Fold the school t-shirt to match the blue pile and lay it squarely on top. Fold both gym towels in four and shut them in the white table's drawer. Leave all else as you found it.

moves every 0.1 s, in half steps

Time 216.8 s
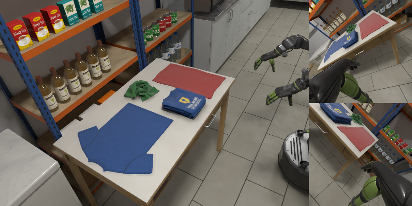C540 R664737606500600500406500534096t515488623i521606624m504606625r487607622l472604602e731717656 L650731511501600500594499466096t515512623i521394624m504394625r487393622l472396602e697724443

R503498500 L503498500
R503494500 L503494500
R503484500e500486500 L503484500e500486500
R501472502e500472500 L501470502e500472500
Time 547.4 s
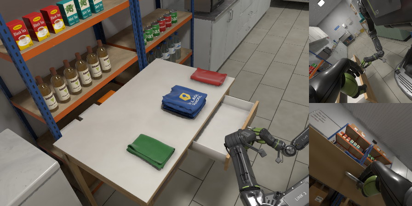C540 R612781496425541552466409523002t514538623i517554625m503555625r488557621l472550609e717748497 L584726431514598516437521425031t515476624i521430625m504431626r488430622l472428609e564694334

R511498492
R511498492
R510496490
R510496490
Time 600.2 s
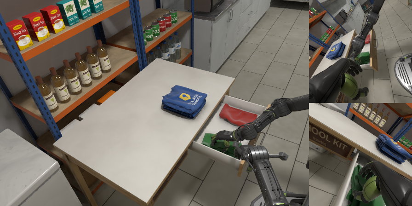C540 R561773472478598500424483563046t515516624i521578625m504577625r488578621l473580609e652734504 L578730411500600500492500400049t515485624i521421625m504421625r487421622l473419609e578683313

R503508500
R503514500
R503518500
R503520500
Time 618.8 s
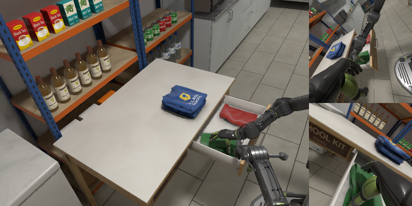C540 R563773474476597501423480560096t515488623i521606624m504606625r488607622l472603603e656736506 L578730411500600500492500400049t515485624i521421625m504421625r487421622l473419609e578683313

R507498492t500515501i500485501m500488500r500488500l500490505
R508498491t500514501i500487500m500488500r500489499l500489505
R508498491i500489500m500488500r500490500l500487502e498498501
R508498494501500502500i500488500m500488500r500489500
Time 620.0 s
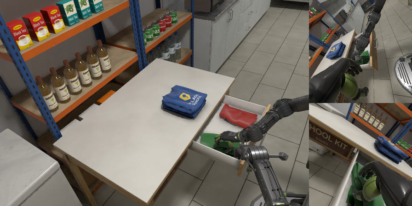C540 R565773471475597502423478560043t515518624i521576625m504578625r488579622l473581609e656737505 L578730411500600500492500400049t515485624i521421625m504421625r487421622l473419609e578683313

R503512500
R503516500
R504520502
R504522502
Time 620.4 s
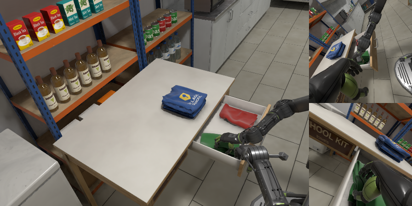C540 R565777471475597502423478560048t515515624i521578625m504579625r488579622l473581609e657738504 L578730411500600500492500400049t515485624i521421625m504421625r487421622l473419609e578683313

R502520503
R503516500
R504516502
R503510500
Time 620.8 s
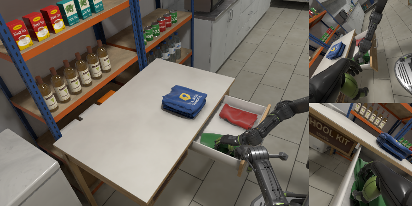C540 R566781471475597503423478560048t515515624i521578625m504579625r488579622l473581609e658739503 L578730411500600500492500400049t515485624i521421625m504421625r487421622l473419609e578683313

hold
hold
hold
R501500502
R501504502
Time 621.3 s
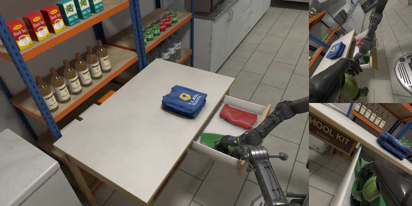C540 R566782471475597503423478560048t515515624i521578625m504579625r488579622l473581609e658739503 L578730411500600500492500400049t515485624i521421625m504421625r487421622l473419609e578683313

R503506500
R503506500
R501508502
R501508502r499500500
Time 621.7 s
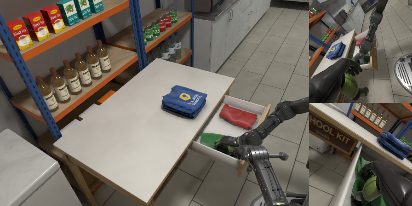C540 R566783471474597503423478560048t515515624i521578625m504578625r488579622l473581609e658740503 L578730411500600500492500400049t515485624i521421625m504421625r487421622l473419609e578683313

R503508500m499501500
R503510500r499501500
hold
Rt500499500
R502508503
Rt500498501
Rm500500501r501500500
hold
Rt500497500m501500501
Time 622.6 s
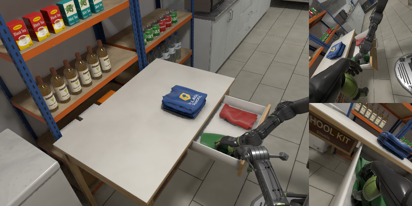C540 R566783471474597502423478560048t515516624i521578625m504579626r488580621l473581609e658740503 L578730411500600500492500400049t515485624i521421625m504421625r487421622l473419609e578683313

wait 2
R501508502499500498500t500485500i500512500m500513500r500512500l500507500
R501510504498500497500t500477499i500516500m500520499r500519500l500512499
R499510506496500495500t500475499m500522499r500521499
R501510504497500492500t500477497m500515498r500512499
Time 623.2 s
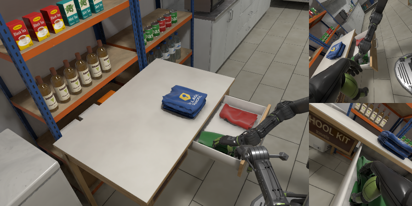C540 R565783471476597501423481561075t516504625i521593626m504596625r488597622l473592608e658739503 L578730411500600500492500400049t515485624i521421625m504421625r487421622l473419609e578683313

R501512504497500492500t499482497m500504500r499500500l500504498
R501510504t499493498i500499500r500494501l500501500
R501506504499502498500t499514502i500494501m500494501r500491501
R501506504t499528503i499489501m500492501r500493500
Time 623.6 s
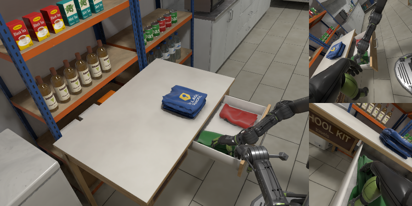C540 R564784472480598498423486562090t516491623i521593626m504600625r488596622l473594607e657739503 L578730411500600500492500400049t515485624i521421625m504421625r487421622l473419609e578683313

R500506507499500498500t500536501i499486500m500491500
R500508507499500498500t500527500m500493500r500496500l500498501
R499508506t500512498m500494500r500494500l500495502
R501506504t499506498i500490499m499486500r500484500l500484501
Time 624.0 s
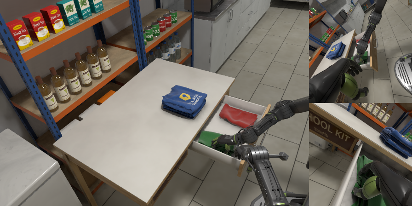C540 R564784473481598498423486562046t516524625i520580626m505591625r488590621l473592608e656738503 L578730411500600500492500400049t515485624i521421625m504421625r487421622l473419609e578683313

R502508503499500498500t499501499r500484500l500484501
Rt499498499i501494499
Ri501497500m500494500r500490500l500494499
Rt500497500r500492500l500496500
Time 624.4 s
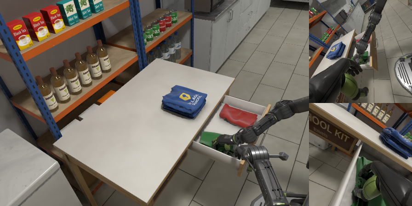C540 R563784474481598498423486562037t516524623i521572625m504580625r488577622l473575609e656738503 L578730411500600500492500400049t515485624i521421625m504421625r487421622l473419609e578683313

Rt500498501
Rt500498501r500499500l500498500
Ri500501500m500498500r500499500
Rl500498500
R506510501l500499500
R508508504t499498500i500502500m500497500r500499500l500502500
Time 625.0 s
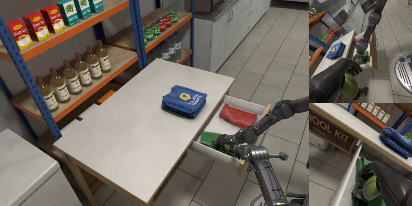C540 R563784474481598498422486562038t516522624i521571625m504578625r488575622l473571609e656738503 L578730411500600500492500400049t515485624i521421625m504421625r487421622l473419609e578683313

R510508507i500503500r500500499l500505500
R513508510t499497500i500504500m500497500l500506500
R514508515m500497500r500501500
R513508518m499497500
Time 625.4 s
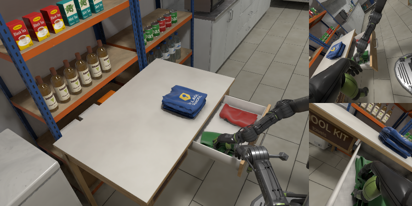C540 R565784476481598498422486562041t515519624i521574625m505577625r488575621l473577609e658738505 L578730411500600500492500400049t515485624i521421625m504421625r487421622l473419609e578683313

R513506518i500502501m499497501
R514506519m499497501r499501501
R514508519m499497501
R514508519
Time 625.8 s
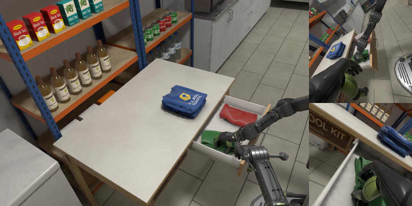C540 R567784479481598498422486561042t515519624i521575626m504575626r487574622l473577609e660738507 L578730411500600500492500400049t515485624i521421625m504421625r487421622l473419609e578683313

R514508519
R515508516
R512508513m500498500r500502500
R510508513i500500499
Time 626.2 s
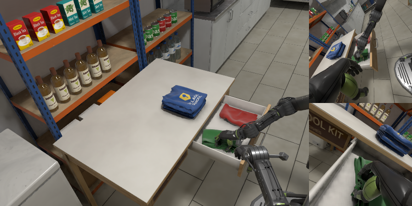C540 R568784481481598498422486561041t515519624i521575626m504575626r487575621l473577609e663738509 L578730411500600500492500400049t515485624i521421625m504421625r487421622l473419609e578683313

R508508511t500500501
Rr500502501
Rr500503501
hold
Rt499500500i499500501m499499500
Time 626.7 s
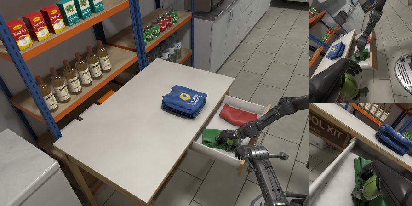C540 R569784482481598498422486562041t515519625i521575625m504574625r488575622l473577609e663737510 L578730411500600500492500400049t515485624i521421625m504421625r487421622l473419609e578683313

R501494502t500507500i500490501m500494500r500495500l500495500
R504482502t500507499
R504474502t500507500i500494500r500495500
R503466500t500503499i500498499r500494500l500494500
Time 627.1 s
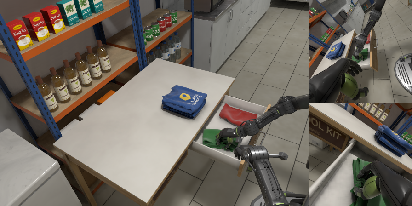C540 R569780483482598497422487562027t515525625i521566626m504569626r488570622l473572609e663737510 L578730411500600500492500400049t515485624i521421625m504421625r487421622l473419609e578683313

R503462500500494500500t501513497i500493498m500497499r500491500l500491500
R501468502502480499500t502523492i500486496m500494498
R499476506502472499500t502524492i499486496m500493498
R498484507502476499500t501514496i499492498r500497500l500497500
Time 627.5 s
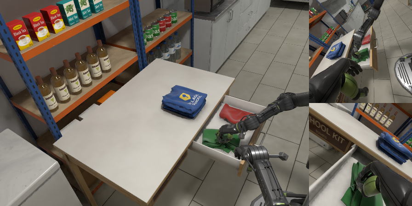C540 R569774483483598496414487550000t517545619i521555623m504563624r488562622l473564609e664733514 L578730411500600500492500400049t515485624i521421625m504421625r487421622l473419609e578683313

R498486507503480500500t498484506i500510503m500502502r500504500l500504500
R499488506503480500500t499483506e504478522
R499490506500484500500m500503501
R501492504500492500500m500501500
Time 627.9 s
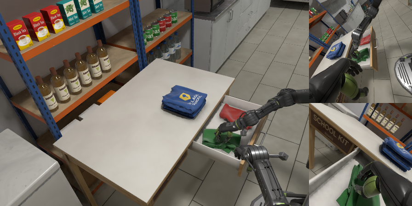C540 R568772484484599495409487539020t515530625i521565625m504565625r488566622l473568609e664729518 L578730411500600500492500400049t515485624i521421625m504421625r487421622l473419609e578683313

Rt500498500
hold
Lt500503500i500498500m500497500r500497500l500497500
R501496502500496500500 L502500509500502500500t500507500i500493500m500493500r500493500l500493500
R499494506500490500500 L503502520503504500500
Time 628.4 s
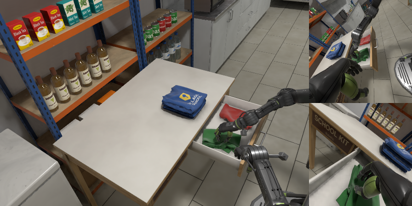C540 R568772484484599495408487537021t515529625i521565625m504565625r488566622l473568609e664729519 L577730412500600500491500400053t515487624i521419625m504419625r487418622l473416609e577684313

R494494509501486502500 L501506532504508499500
R493494510501482502500 L499508538506510498500
R493494510503478500500 L498512544506510498500
R491492512503476500500 L498514547507510500500
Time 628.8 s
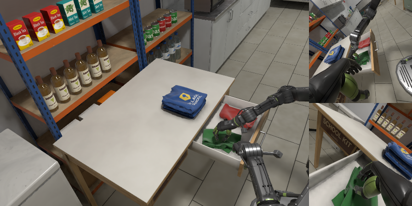C540 R566771486484599495404486525021t515529625i521565625m504565625r488566622l473568609e665725522 L577732420502600504485504401062t515492624i521415625m504415625r487414622l473412609e572689320

R491492512503474500500 L499514551507512500500
R490492513503472500500 L499516556509514498500
R490494513502468499500 L500520560509516498500
R490494513500466500500 L501522562510516500500
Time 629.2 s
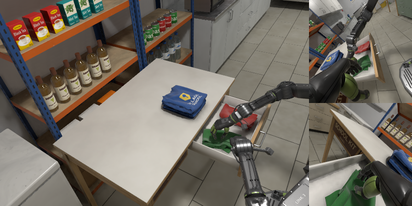C540 R564770489486599494401486503021t515529625i521565625m504565625r488566622l473568609e664720525 L576736432504599509475510404062t515492624i521415625m504415625r487414622l473412609e565697330

R490494513501466502500 L501524564512516499500
R488496511504466502500e482460513 L502524566512516499500
R488496511503464500500e477460510 L502526566510516497500
R490496510503464500500e478470504 L504528565510516497500
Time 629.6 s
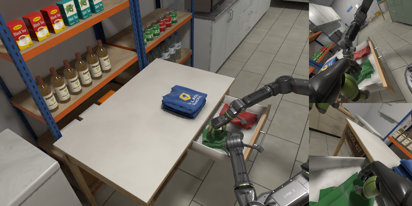C540 R561770491488599492404486477021t515529625i521565625m504565625r488566622l473568609e660712528 L576742446507598516464518409062t515492624i521415625m504415625r487414622l473412609e561705343

R489498508503464500500 L505530569510516497500
R490498507501464502500 L507530572510514497500
R490500507501464502500 L508532574512512496500
R491504504501464502500 L508532574511510494500e502532569
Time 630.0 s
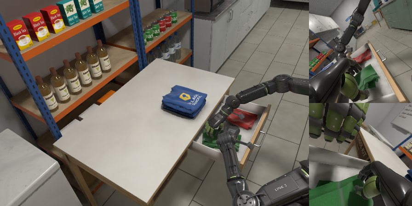C540 R558770493489599491413486453021t515529625i521565625m504565625r488566622l473568609e656710526 L578749462513597523455526415062t515492624i521415625m504415625r487414622l473412609e560714357

R491506504501464502500 L510534570509510496500
R492506503502464503500 L508536564510510497500
R494508502502466503500 L509538551509510496500
R494508502501468502500 L504536539509508496500
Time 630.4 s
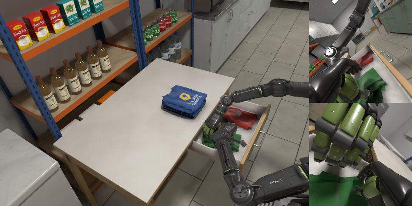C540 R556772494490599489428486432021t515529625i521565625m504565625r488566622l473568609e650713521 L579757476518594528449533421062t515492624i521415625m504415625r487414622l473412609e562721371

R496512501501472502500 L504538525508506497500
R497512500501478502500 L502540516504504499500
R500518500503486500500 L502540509
R500526500 L502540506
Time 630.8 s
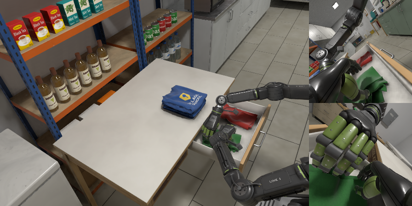C540 R555775494491599488441486421021t515529625i521565625m504565625r488566622l473568609e644714515 L580766481521593530447537424062t515492624i521415625m504415625r487414622l473412609e566726375

R501532502 L502538503
R500528500500500500500 L501532502
R500518500 L500520500
R502506499
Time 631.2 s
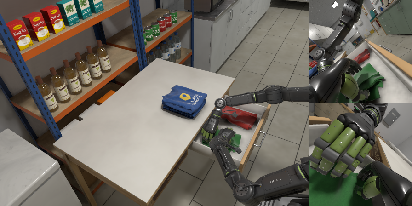C540 R554781495492599489441486420022t515528625i521565625m504565625r488566622l473568609e641717511 L580773481521593530447537424062t515492624i521415625m504415625r487414622l473412609e568729377

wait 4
Rt499499500
R503500498
hold
hold
hold
R502500499
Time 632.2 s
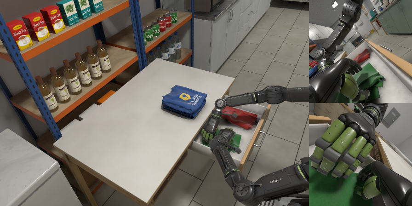C540 R555782494492599489441486420022t515528624i521565625m504565625r488566622l473568609e642717511 L580773481521593530447537423062t515492624i521415625m504415625r487414622l473412609e568729377

R502504499
R502504499
R503504498
R503504498 L502498499
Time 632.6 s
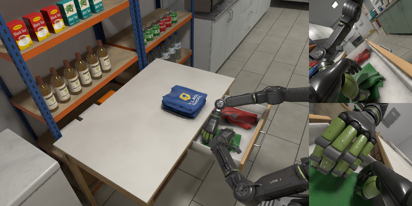C540 R555782494492599489441486421022t515528624i521565625m504565625r488566622l473568609e641717511 L580773481521593530447537423062t515492624i521415625m504415625r487414622l473412609e568729377

R502506499
Rt500499500
hold
hold
R503506498
Ri501501500
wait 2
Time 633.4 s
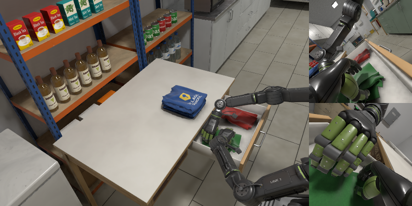C540 R555783494492599489441486421022t515528624i521565625m504565625r488566622l473568609e641717510 L580773481521593530447537423062t515492624i521415625m504415625r487414622l473412609e568729377

L503502500503500498500
L506508501505500496500
Rm499501500 L506516501506500495500
Rt499499501i499500500 L506520501506500495500
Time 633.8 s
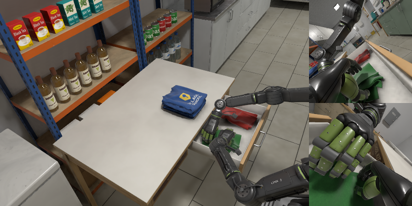C540 R555783494492599489441486421022t515528624i522565625m504565625r488566622l473568609e641717510 L580775481523591533448540425062t515492624i521415625m504415625r487414622l473412609e570731377

L504520502
L505520504
Rm500500501 L504516502
L503512500e501502504
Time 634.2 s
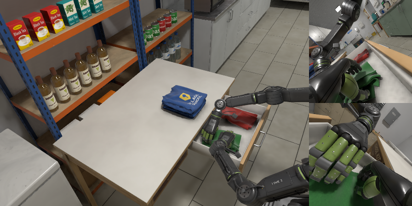C540 R555782494492599489441486421022t515529625i521565625m503566625r488566622l473568609e641717510 L581780482524591535449542425062t515492624i521415625m504415625r487414622l473412609e572734378

Rm501500501 L500506500e500498503
L500502500e500498503
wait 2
Rm500501500
Ri501500500
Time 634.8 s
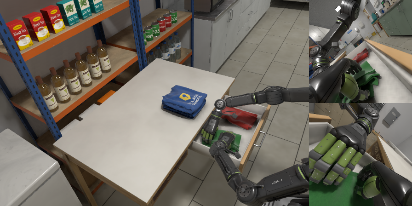C540 R554782494492599489441486421022t515529625i521565625m504565625r488566622l473568609e641717510 L581781482524591535449542425062t515492624i521415625m504415625r487414622l473412609e572734378

Rt499498500
Rm500501500 L500500500
L500502500
L502502499
L502504499
